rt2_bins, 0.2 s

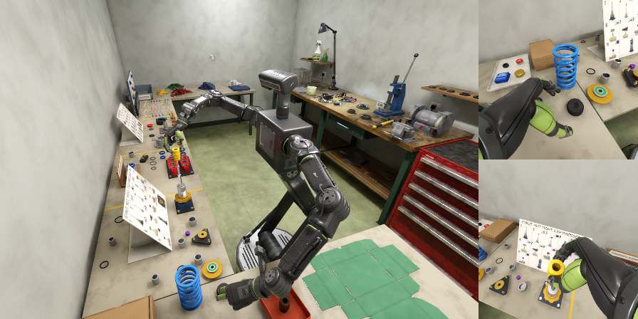R 550 -120 371, 0 50 -87, 100 -2 -1, 31, tips 15 21 124, 23 67 125, 7 68 125, -10 43 56, -22 42 51. L 462 503 104, -1 -50 -87, -100 3 0, 80, tips 15 0 124, 24 -94 126, 7 -95 125, -10 -40 66, -22 -39 60. Base. Camera 607 951 929, -30 -80 -51, -94 35 0

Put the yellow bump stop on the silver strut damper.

0 128 128 128 128 128 128 211 128 128 128 128 128 128 128 128 128 128 128 128 128 128 128 142 113 109 128 128 128 43 128 128 128 128 128 128 128 128 128 128 128 128 128 128 128 128 128 128
